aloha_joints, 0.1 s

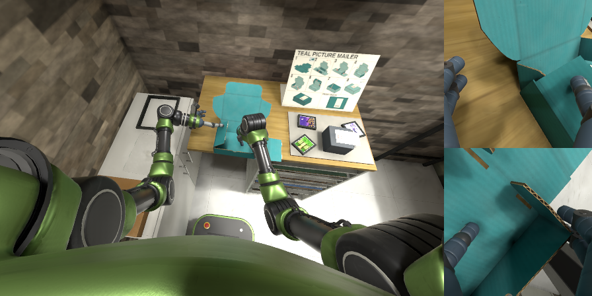R joints -21 10 97 6 -86 153, 503 -80 37, -17 -29 -94, -66 -68 33, 93, tips 0 -56 145, 12 53 147, -12 55 146. L joints 12 14 80 74 -100 34, 625 130 92, 57 -61 -55, -60 -77 22, 125, tips 0 73 145, 12 -69 147, -12 -69 146. Torso joints 729. Base. Camera 95 10 815, 45 6 -89, 13 -99 0
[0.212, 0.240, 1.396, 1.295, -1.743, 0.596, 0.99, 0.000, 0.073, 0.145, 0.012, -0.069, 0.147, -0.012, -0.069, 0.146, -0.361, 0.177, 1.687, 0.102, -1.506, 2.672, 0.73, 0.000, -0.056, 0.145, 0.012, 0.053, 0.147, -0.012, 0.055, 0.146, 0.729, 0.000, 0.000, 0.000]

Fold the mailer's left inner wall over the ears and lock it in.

[0.199, 0.379, 1.136, 1.332, -1.868, 0.395, 0.95, 0.000, 0.068, 0.147, 0.012, -0.069, 0.147, -0.012, -0.069, 0.146, -0.364, 0.185, 1.659, 0.092, -1.522, 2.669, 0.61, 0.000, -0.050, 0.146, 0.012, 0.052, 0.146, -0.012, 0.051, 0.147, 0.728, 0.000, 0.000, 0.000]
